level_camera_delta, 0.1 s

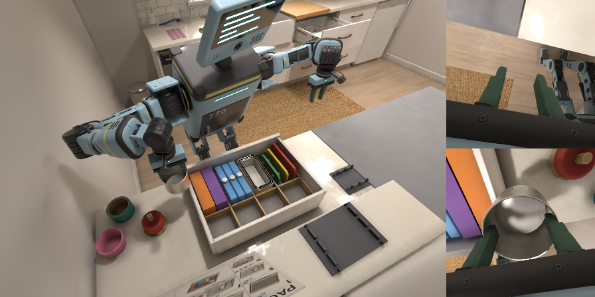R -211 614 451, 0 100 1, -92 0 -40, 67. L 413 606 871, 0 100 0, -92 0 -40, 41. Base. Camera 802, -4 73 68, 100 6 0

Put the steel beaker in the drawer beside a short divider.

R556498500500500500503 L500500500500500500500 B500500500
